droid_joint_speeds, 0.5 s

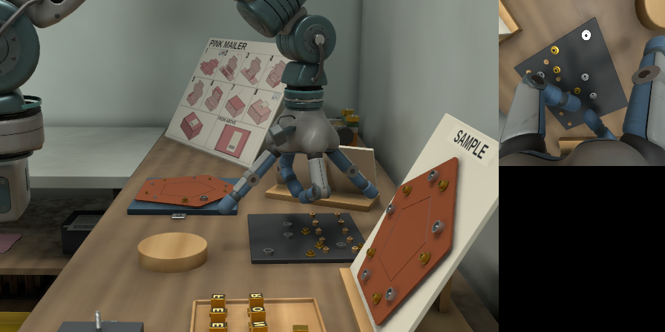R joints 65 -60 41 94 0 46 -88, 555 -185 47, -1 0 -100, 12 99 0, 12, tips 0 -16 127, 124 0 138, 0 15 127, -124 0 138. Torso joints 579. Base. Camera 81 -976 358, 42 87 -26, 90 -44 0

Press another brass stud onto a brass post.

[-0.01, 0.05, 0.09, -0.03, -0.01, -0.07, 0.10, 0.93, 0.000, 0.000, 0.000, 0.000, 0.000, 0.000, 0.000, 0.000, 0.000, 0.000, 0.000, 0.000, 0.000, 0.000, 0.000, 0.000]
